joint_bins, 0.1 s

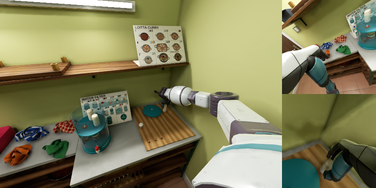R joints 71 62 -80 64 45 -65 99, 720 -752 85, 10 2 -99, 17 -98 0, 50, tips 21 22 153, 34 93 154, 9 93 154. L joints 22 64 -8 129 50 -81 38, 550 372 286, 0 0 -100, -100 0 0, 119, tips 21 13 152, 30 -130 154, 6 -130 154. Torso joints 558. Base. Head -33 31. Camera 118 -49 762, 72 -47 -52, -55 -84 0

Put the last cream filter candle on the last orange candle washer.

128 128 128 128 128 128 128 91 128 130 128 128 127 128 128 127 128 128 128 128 128 128 128 128 255 128 128 128 128 128 128 128 128 128 128 128 128 128 128 128
